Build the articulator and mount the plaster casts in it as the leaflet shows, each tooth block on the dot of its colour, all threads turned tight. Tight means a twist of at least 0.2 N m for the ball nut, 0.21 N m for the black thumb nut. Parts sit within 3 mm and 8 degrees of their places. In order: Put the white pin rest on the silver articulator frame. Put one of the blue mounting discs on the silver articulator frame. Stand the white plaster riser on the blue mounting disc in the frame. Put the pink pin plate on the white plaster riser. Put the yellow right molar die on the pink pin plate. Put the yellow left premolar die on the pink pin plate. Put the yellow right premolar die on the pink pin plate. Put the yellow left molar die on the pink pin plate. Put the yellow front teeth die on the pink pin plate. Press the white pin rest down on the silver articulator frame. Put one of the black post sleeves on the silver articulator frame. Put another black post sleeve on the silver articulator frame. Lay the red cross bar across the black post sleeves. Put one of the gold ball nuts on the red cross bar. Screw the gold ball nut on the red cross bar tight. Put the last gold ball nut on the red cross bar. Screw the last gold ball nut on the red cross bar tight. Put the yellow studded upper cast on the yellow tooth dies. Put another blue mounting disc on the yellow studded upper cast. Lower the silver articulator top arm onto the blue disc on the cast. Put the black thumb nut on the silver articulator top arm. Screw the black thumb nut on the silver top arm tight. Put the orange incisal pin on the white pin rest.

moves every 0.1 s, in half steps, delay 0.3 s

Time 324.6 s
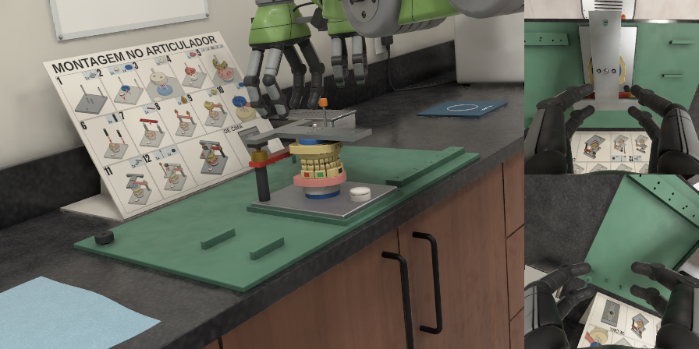C514 R536543575500600500480500402051t519466633i518533633m482534633r482467633e587498519 L501537509501600499429500429048t518532646i518468647m482468646r482532647e534498445

L419496478502524501500t500491498i500512497m500512497r500488497
L421516479501524503500t500498500i500502500m500502500r500498500
L417534479501526503500t500494499i500509498m500509498r500491498
L411550476501528503500t500502501i500496501m500497501r500504501
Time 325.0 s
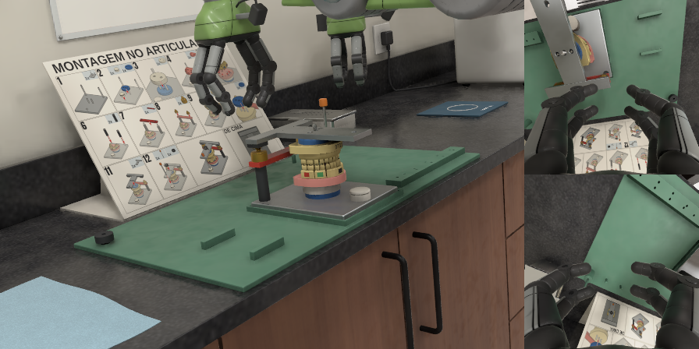C514 R536543575500600500480500402051t519466633i518533633m482534633r482467633e587498519 L481534505501600499417501445040t518528646i518472647m482472646r482528647e525494446

L410558475502528501500m500497501
L410562475502526501500
L411562476503526504500
L413562477503528504500
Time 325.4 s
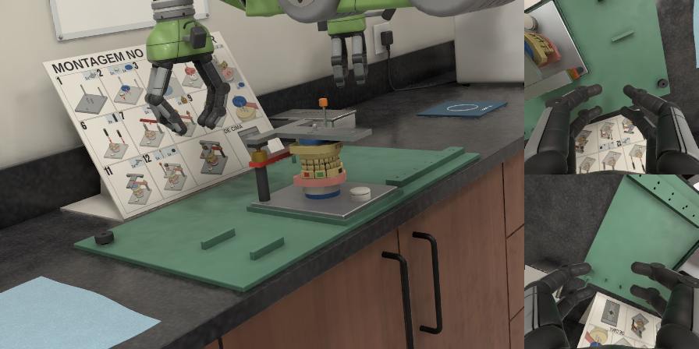C514 R536543575500600500480500402051t519466633i518533633m482534633r482467633e587498519 L466541501501600499409500459028t518523646i518479645m482478645r482521645e517495447

L417560479503526504500
L427550481503522504500
L439542483503518504500
L457530487503514504500
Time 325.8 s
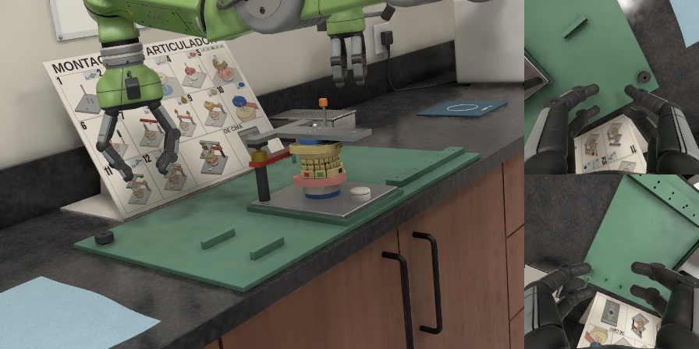C514 R536543575500600500480500402051t519466633i518533633m482534633r482467633e587498519 L444556496502600499402501481035t518526646i518474646m482474646r482526646e503495448

L474518494501508503500
L490508497501504503500
hold
hold
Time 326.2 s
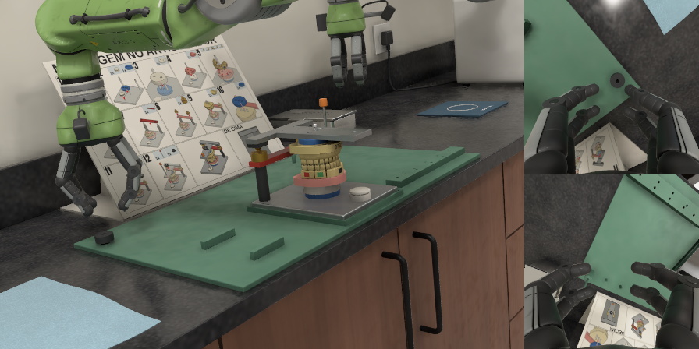C514 R536543575500600500480500402051t519466633i518533633m482534633r482467633e587498519 L432563493501600500400501493035t518526646i518474646m482474646r482526646e496492449

hold
hold
hold
hold
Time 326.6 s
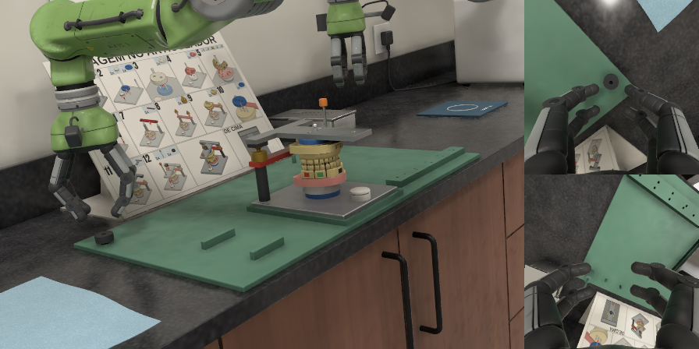C514 R536543575500600500480500402051t519466633i518533633m482534633r482467633e587498519 L431565493500600500400500494035t518526646i518474646m482474646r482526646e494491449

hold
L504496496
L506496496
hold
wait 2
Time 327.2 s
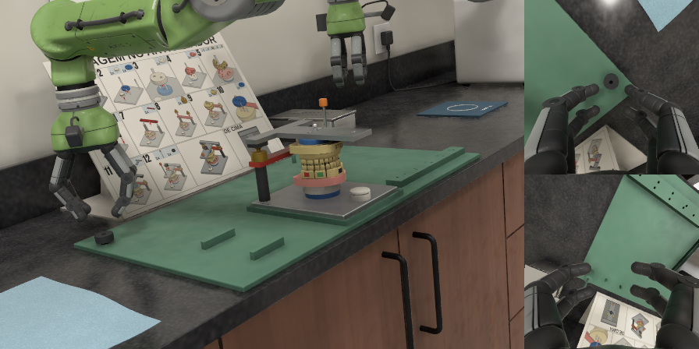C514 R536543575500600500480500402051t519466633i518533633m482534633r482467633e587498519 L431565493500600500400500494035t518526646i518474646m482474646r482526646e495491449

L504510497e496512504
L504522497
L504530497
L503526499
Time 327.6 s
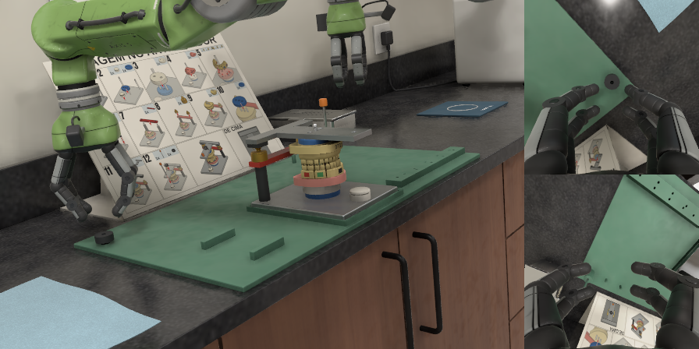C514 R536543575500600500480500402051t519466633i518533633m482534633r482467633e587498519 L431565493500600500400500494035t518526646i518474646m482474646r482526646e495491449

L505526498
L504520497
hold
L504500497
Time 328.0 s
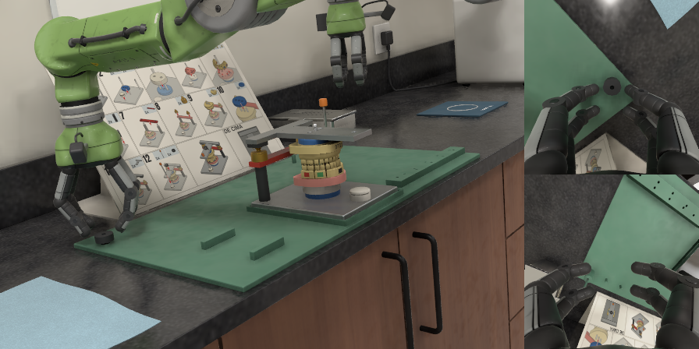C514 R536543575500600500480500402051t519466633i518533633m482534633r482467633e587499519 L431572493500600500400500494035t518526646i518474646m482474646r482526646e494494450

hold
Lt500498500i500502500m500503500r500498500
Lt500496500i500504500m500505500r500496500
Lt500496500
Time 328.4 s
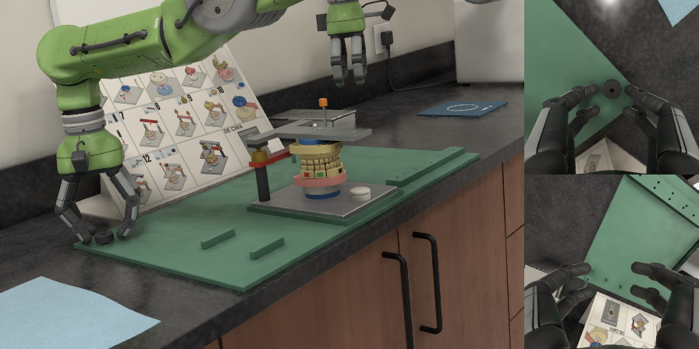C514 R536543575500600500480500402051t519466633i518533633m482534633r482467633e587499519 L431573493500600500400500494035t518526646i518474646m482474646r482526646e494494450

Lt500496500i500504500m500505500r500496500
Lt500496500i500504500m500505500r500496500
Lt500496500i500504500m500505500r500496500
Lt500496500i500504500m500505500r500496500
Lt500501500i500499500m500505500r500496500
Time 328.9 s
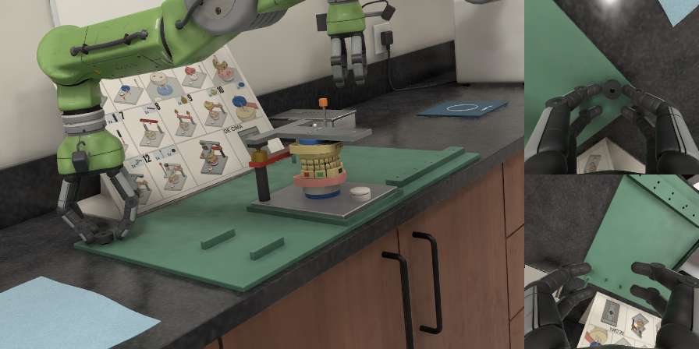C514 R536543575500600500480500402051t519466633i518533633m482534633r482467633e587499519 L431573493500600500400500494027t518521646i518478646m482479646r482522646e494494450

Lm500505500r500496501
Lm500505500r500496501
Lm500505500r500496500
Lm500505500r500494500
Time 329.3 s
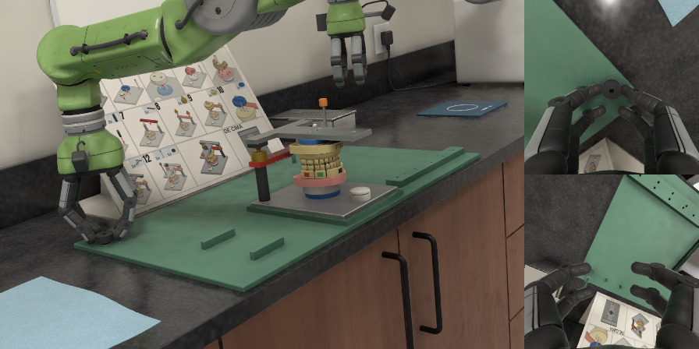C514 R536543575500600500480500402051t519466633i518533633m482534633r482467633e587499519 L431573493500600500400500494025t518520647i518479647m482485647r482517646e494494450

Lm500505500r500494500
Lm500505500r500495500
Lm500504500r500494500
Lm500501500r500496499
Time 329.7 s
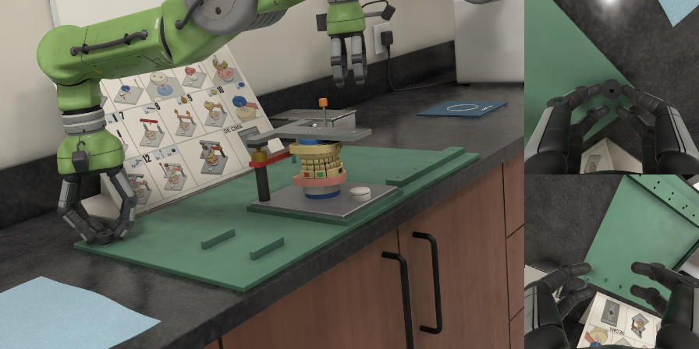C514 R536543575500600500480500402051t519466633i518533633m482534633r482467633e587499519 L431573493500600500400500494026t518521647i518479646m482491647r482512647e494494450

Lt500496499i500506499m500505498r500494498
Lt500492498i500511497m500510495r500490495
Lt500490497i500514496m500514493r500487493
hold
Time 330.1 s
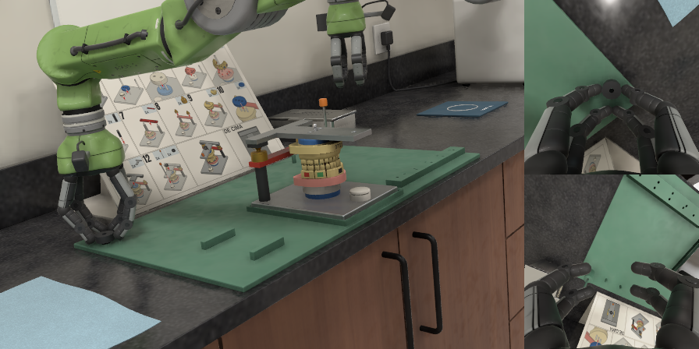C514 R536543575500600500480500402051t519466633i518533633m482534633r482467633e587499519 L431573493500600500400500494026t518521646i518479646m482494647r482508647e494494450

Lt500491497i500513496r500487494
hold
hold
L504480497
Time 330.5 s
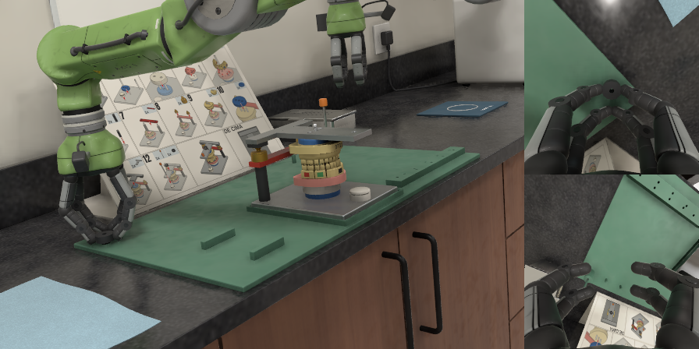C514 R536543575500600500480500402051t519466633i518533633m482534633r482467633e587499519 L431573493500600500400500494021t518518646i518481646m482495646r482506646e494495450

L507462499500496500500
L522452500500484500500
L546454503498470499500
L566452506498454499500
L582448510498440499500
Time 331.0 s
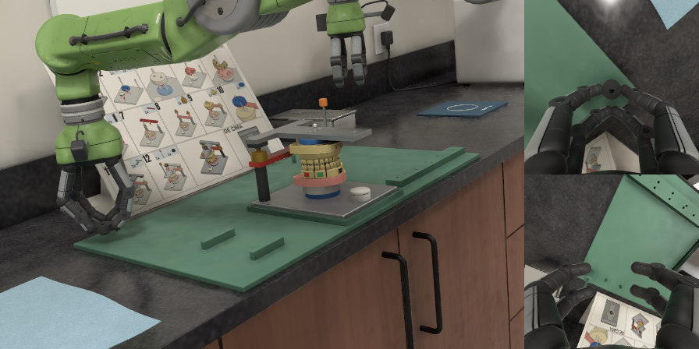C514 R536543575500600500480500402051t519466633i518533633m482534633r482467633e587499519 L432569493500600500400500492021t518518646i518481646m482495646r482506646e495495449

L591448510498434499500
L593446511499432497500
L590448512497432496500
L589448511497432496500
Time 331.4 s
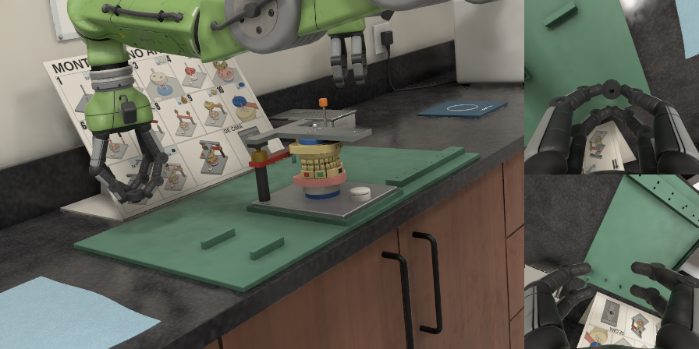C514 R536543575500600500480500402051t519466633i518533633m482534633r482467633e587499519 L448557495499600500412499452021t518518646i518481646m482495646r482506646e509502446

L589450511497432496500
L589454511498432495500
L590460512500432496500
L591468510499432497500
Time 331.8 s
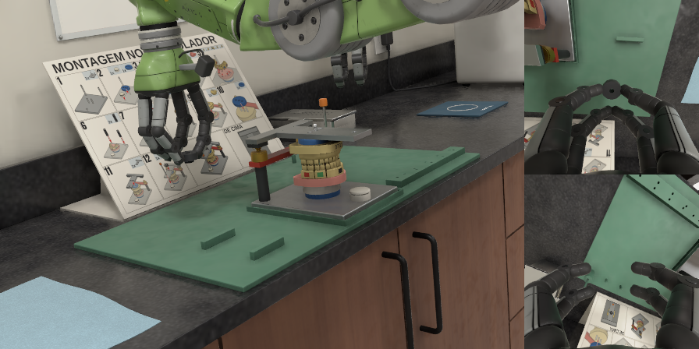C514 R536543575500600500480500402051t519466633i518533633m482534633r482467633e587499519 L467546497500600500445500416021t518518646i518481646m482495646r482506646e519504444

L591478510497432496500
L590486512498432495500
L589492511500434496500
L587496510499436497500
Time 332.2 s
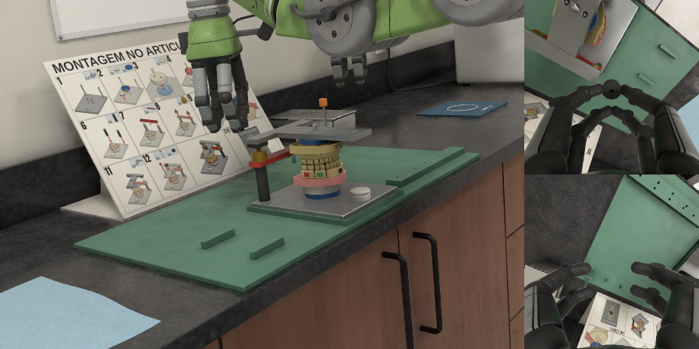C514 R536543575500600500480500402051t519466633i518533633m482534633r482467633e587499519 L485539500501600501492501400021t518518646i518481646m482495646r482506646e529504442

L577502507499442497500
L564506505501452498500
L544508502501466498500
L529508501499478497500
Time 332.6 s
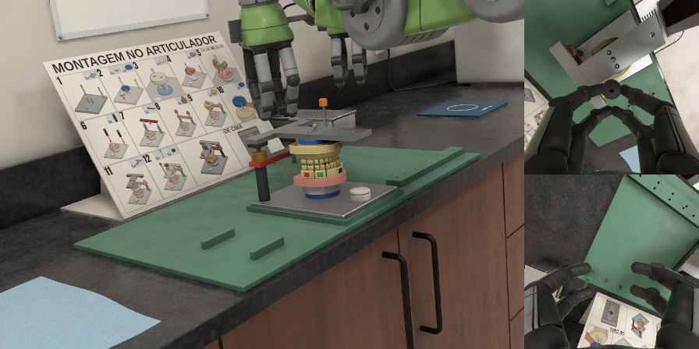C514 R536543575500600500480500402051t519466633i518533633m482534633r482467633e587499519 L501538502502600502532501405021t518518646i518481646m482495646r482506646e536503439

L513506500
L505502498501498498500
hold
hold
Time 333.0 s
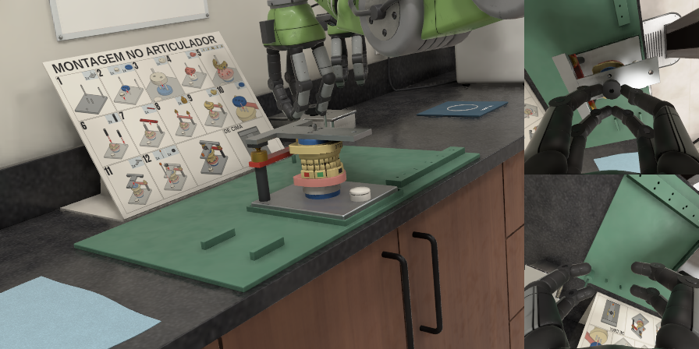C514 R536543575500600500480500402051t519466633i518533633m482534633r482467633e587499519 L510540503503600502553500415021t518518646i518481646m482495646r482506646e540506437

hold
hold
L499500497
L496500498
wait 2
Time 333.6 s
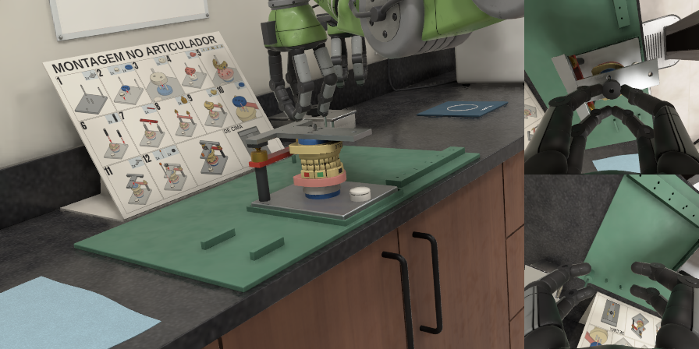C514 R536543575500600500480500402051t519466633i518533633m482534633r482467633e587499519 L510540503503600503553501415021t518518646i518481646m482495646r482506646e540506437

hold
L499506497499500502500
L499512497
L499514497e499506502
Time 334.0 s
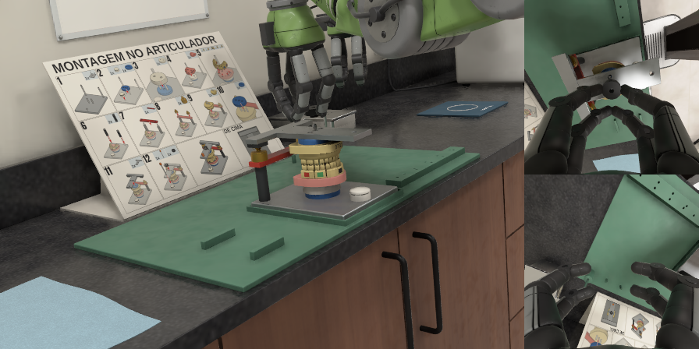C514 R536543575500600500480500402051t519466633i518533633m482534633r482467633e587499519 L509540503503600503553501415021t518518646i518481646m482495646r482506646e540506437

L499512497e500504500
L499512497e500504500
L501512498e500506500
Le500502500
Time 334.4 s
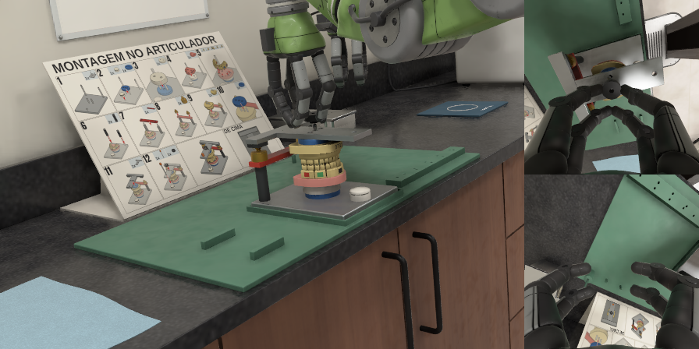C514 R536543575500600500480500402051t519466633i518533633m482534633r482467633e587499519 L509543503502600502553500415021t518518646i518481646m482495646r482506646e540507437

hold
hold
hold
L498500499500514500500t500489496i500516494m500517492r500484492
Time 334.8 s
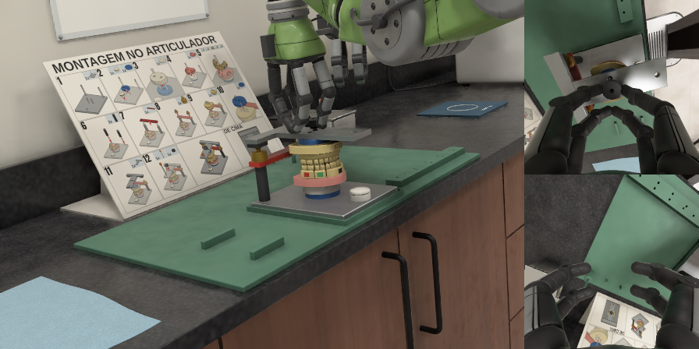C514 R536543575500600500480500402051t519466633i518533633m482534633r482467633e587499519 L509544503502600502553501415021t518518646i518481646m482495646r482506646e540508436

L499500502500530500500t500481492i500526488m500526484r500474485
L498500504500538500500t500476489i500533483m500532478r500468479
L498500504500538500500m500532478
L498500504502538501500i500533483r500468479
L499500502502536501500m500532478
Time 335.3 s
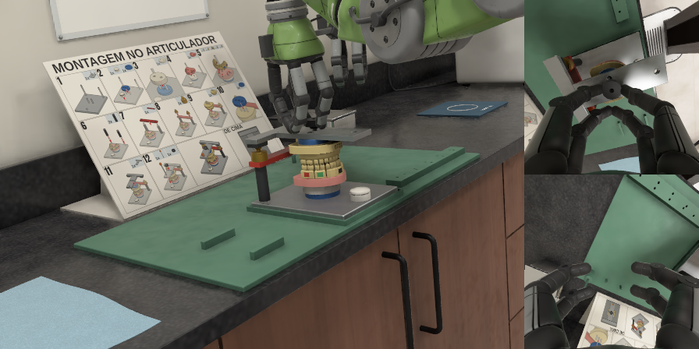C514 R536543575500600500480500402051t519466633i518533633m482534633r482467633e587499519 L509544503503600502541500409020t519518646i518482646m482496646r482506646e540506437

L500500500500524500500
Lt500482492i500526488m500525485r500475485
L501500498t500494498i500509497m500509496r500491496
Lt500501500i500499500m500499500r500501500
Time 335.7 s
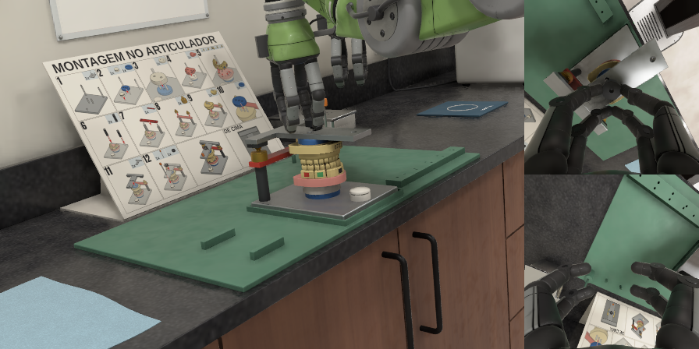C514 R536543575500600500480500402051t519466633i518533633m482534633r482467633e587499519 L508544504503600501515501401019t519517646i518482646m482496646r482506646e540505438

Lt500501500i500499500m500499500r500501500
Lt500502500i500499500m500499500r500501500
Lt500502500i500499500m500498500r500502500
Lt500506500i500495500m500493500r500507500
Lt500509500i500490500m500485500r500515500
Lt500506500i500492500m500483500r500515500
Lt500501500i500497500
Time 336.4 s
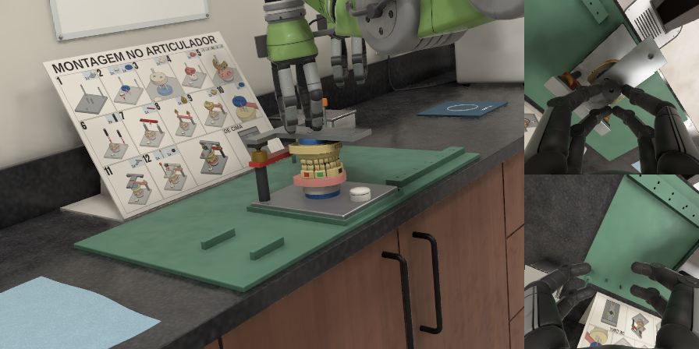C514 R536543575500600500480500402051t519466633i518533633m482534633r482467633e587499519 L508545505503600501514500401026t519521646i518479646m482493646r482509646e540505438

Lt500497500i500502500
L504496497500494500500i500504500
L505496498499488502500t500499500
L509496500499480502500
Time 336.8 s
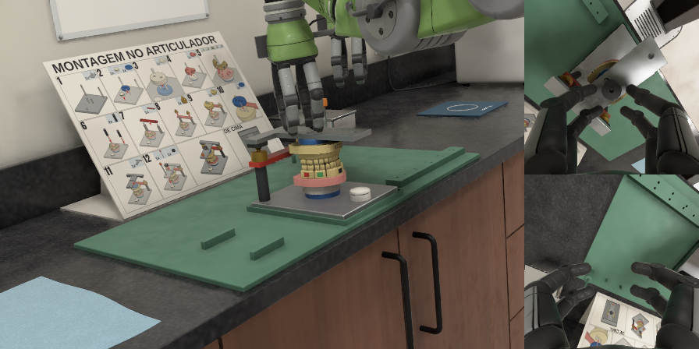C514 R536543575500600500480500402051t519466633i518533633m482534633r482467633e587499519 L508545505503600501514500401040t519527646i518471646m482478646r482523646e540505438

L512498499499472502500
L513496500500466504500
L513498500498464504500
L513498500499468502500
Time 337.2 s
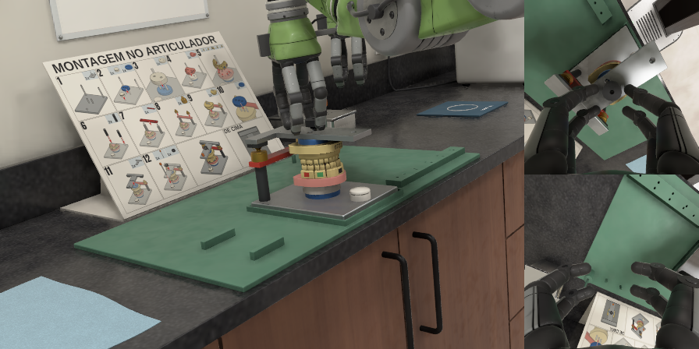C514 R536543575500600500480500402051t519466633i518533633m482534633r482467633e587499519 L509544505502600501525500403034t519525646i518475646m482475646r482525646e540506438

L511498501499476502500
L507498499499484502500
L504498497500484500500t500498500i500502500m500502500r500498500
L504498497500462500500t500496500i500504500m500505500r500495500
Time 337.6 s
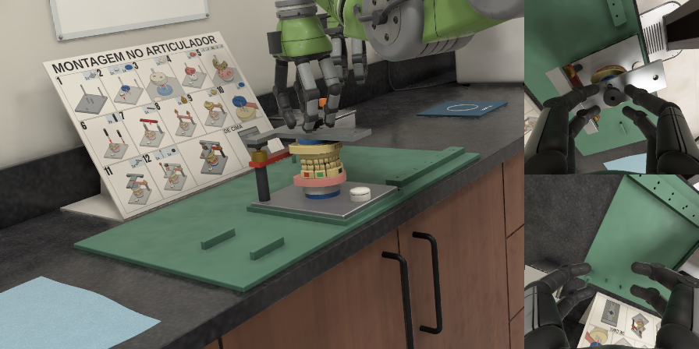C514 R536543575500600500480500402051t519466633i518533633m482534633r482467633e587499519 L512544505500600500547500412034t519525646i518475646m482475646r482525646e541507438

L502498496500436500500t500496500
L501500498500422500500t500496500i500504500m500505500r500495500
L501500498500420500500t500496500i500504500
L501498498500422500500t500495499i500508498m500508498r500492498
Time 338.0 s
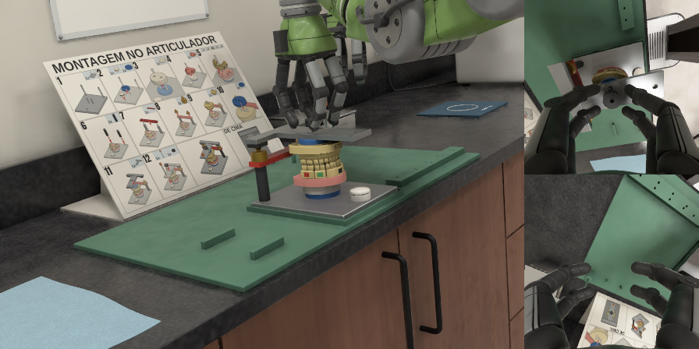C514 R536543575500600500480500402051t519466633i518533633m482534633r482467633e587499519 L513544505500600500565500424029t519522646i518477646m482478646r482522646e541508439

L502498496500426500500t500499500i500501500m500501500r500499500
L502498496502452501500t500496501i500503501m500504501r500496501
Lt500497501i500502501m500503501r500497501e499488497
Lt500496500e498486499
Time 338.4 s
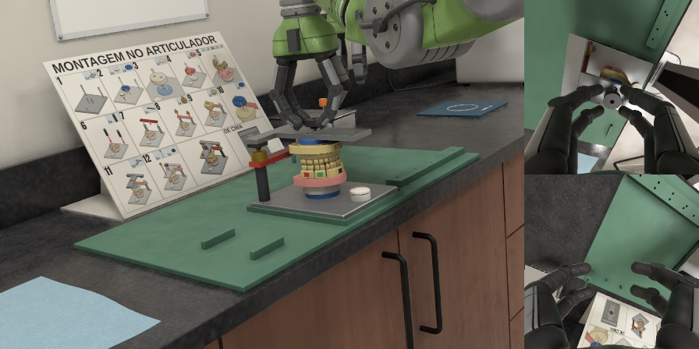C514 R536543575500600500480500402051t519466633i518533633m482534633r482467633e587499519 L513544505500600500594500466020t519518646i518482646m482482646r482518646e541509439

Lt500494500i500505500m500505500r500495500
Li500505500m500505500r500495500e497486501
L499500497500500500500t500495500m500505500r500495500
Lt500495500i500505500m500505500r500495500e497486501
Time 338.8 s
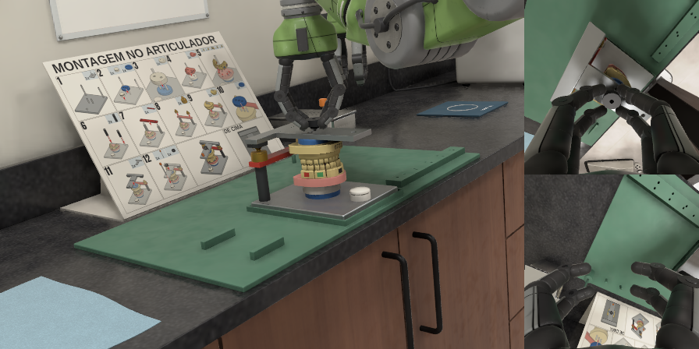C514 R536543575500600500480500402051t519466633i518533633m482534633r482467633e587499519 L513544505500600500599500486013t519514647i518485646m482487647r482513647e541509439

L501498498t500499500i500505500m500505500r500495500
L501498498i500505500m500504500r500495500
Li500506499m500501499
Lt500489495i500512494m500514493r500486493
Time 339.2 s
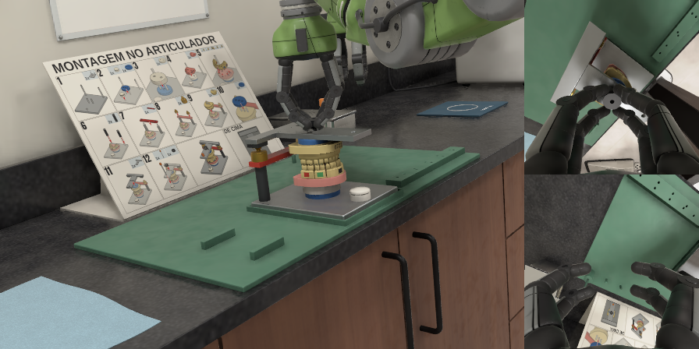C514 R536543575500600500480500402051t519466633i518533633m482534633r482467633e587499519 L513544505500600500599500486004t519509647i518489647m482492647r482509647e541508439

Lt500481491i500521488m500524486r500476486
Lt500481490i500522487m500525485r500475484
Li500522487m500525486r500475485
Lt499483491
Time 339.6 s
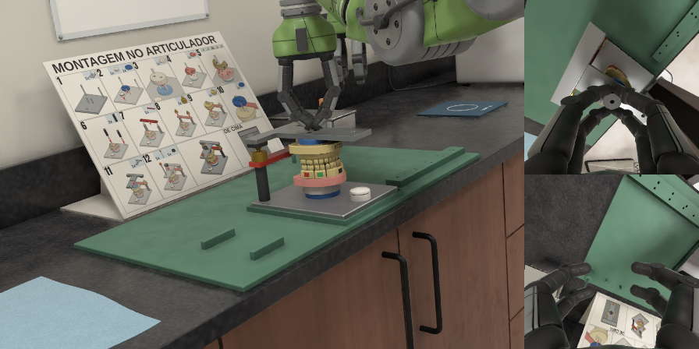C514 R536543575500600500480500402051t519466633i518533633m482534633r482467633e587499519 L513544505500600500599500486000t519507646i518494646m482494646r482506647e541508439

Lr500479487
Lm500522487
Lr500478487
hold
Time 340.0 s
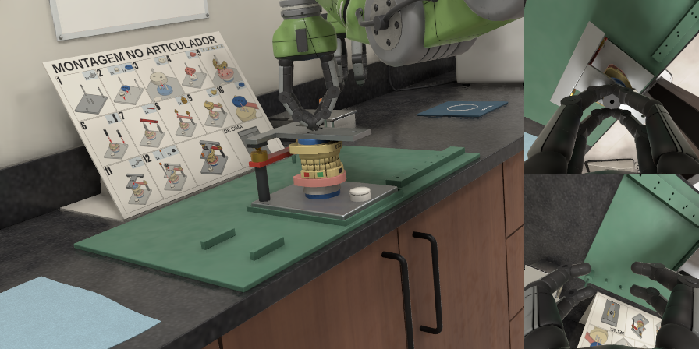C514 R536543575500600500480500402051t519466633i518533633m482534633r482467633e587499519 L513544505500600500599500486000t519505646i518495645m482497645r482503645e542508438

hold
hold
L502494496
hold
L501496498m500522487
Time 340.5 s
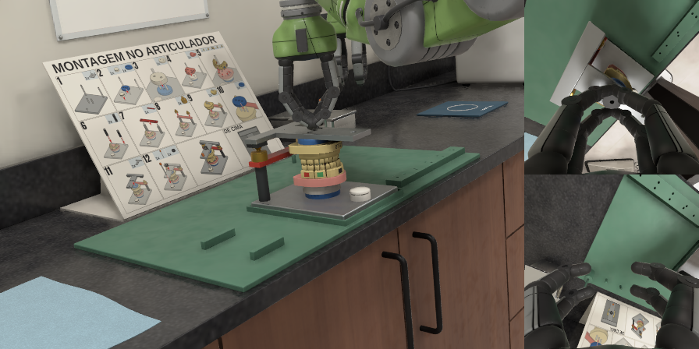C514 R536543575500600500480500402051t519466633i518533633m482534633r482467633e587499519 L513544505500600500599500486000t519503645i518497645m482497645r482503645e542508438

hold
hold
hold
L502498496
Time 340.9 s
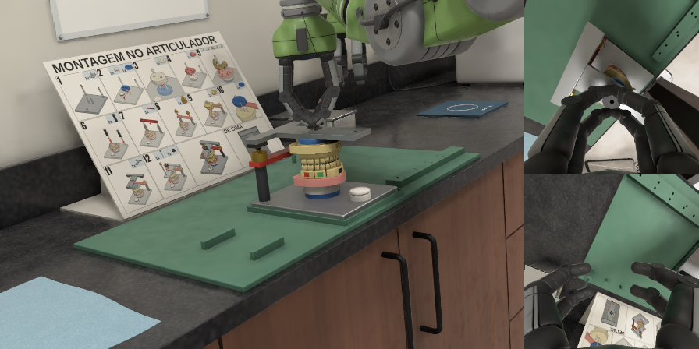C514 R536543575500600500480500402051t519466633i518533633m482534633r482467633e587499519 L513544505500600500599500486000t520503645i518496645m482497645r482503645e542508438

L502500496500508500500
L501500498500546500500
L501498498500588500500i500521488
L502498496500610500500t499485491i500522487m500523485r500476485
L502498496500614500500t499483490i500525484m500526483r500472482
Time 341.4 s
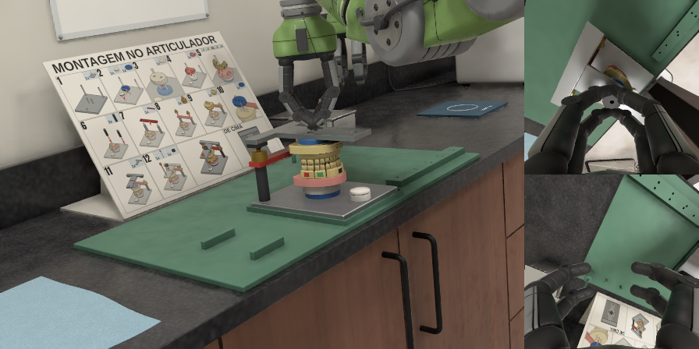C514 R536543575500600500480500402051t519466633i518533633m482534633r482467633e587499519 L513544505500600500599500484000t520503645i518496645m482497645r482503645e542508438

L499498497500616500500t499481488i500528481m500528480r500469479
L501498498500616500500t498481488i500530480m500529480r500467478
L501498498500614500500
L501498498501614498500t498481488
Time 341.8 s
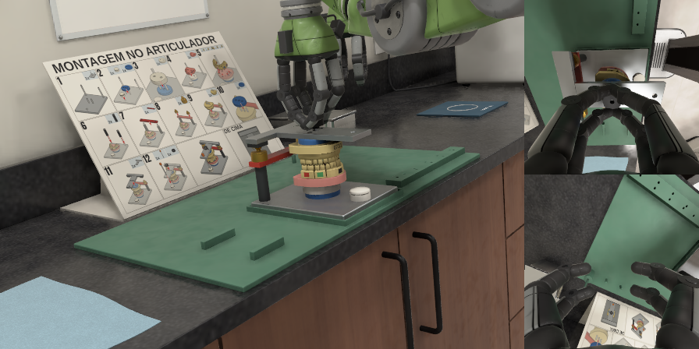C514 R536543575500600500480500402051t519466633i518533633m482534633r482467633e587499519 L513544505499600500555500417000t520501645i518496645m482499645r482505646e542504437

L499498497501614498500r500466477e498492499
L499498497500614500500e499500502
L499498497500614500500e498502504
L501498498500616500500e498500504
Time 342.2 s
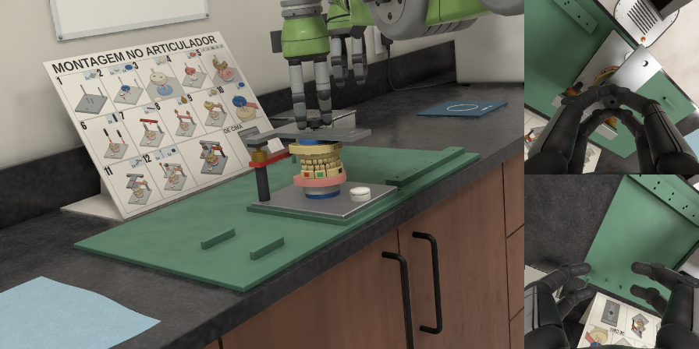C514 R536543575500600500480500402051t519466633i518533633m482534633r482467633e587499519 L513544505500600500475500403000t520501644i518495645m482499644r482505647e542501436

L501498498500616500500e499498502
L501498498500616500500e499500502
L499498497500614500500e499502502
L499498497500614500500i500532478e500500500
